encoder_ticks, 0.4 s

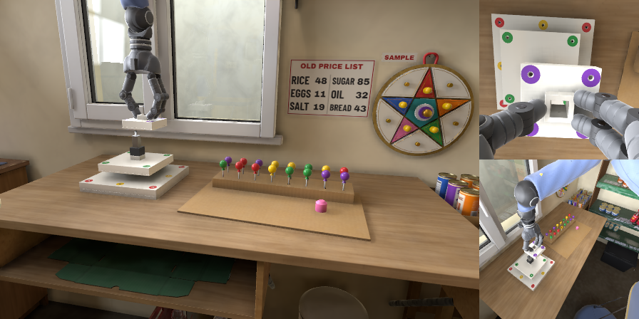R joints 116 22 -115 102 -70 21 -99, 754 -44 1085, -1 0 -100, -4 -100 0, 28, tips 0 -26 175, 15 25 177, -15 25 177. Torso joints 740. Base. Camera -104 -498 1196, 95 17 -26, 19 -98 2
3367,2294,737,3213,1247,2282,923,28,0,-26,175,15,25,177,-15,25,177,740,0,0,2048

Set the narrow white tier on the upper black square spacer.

3358,2240,725,3163,1273,2289,925,14,0,-8,169,15,11,173,-15,11,173,740,0,0,2048
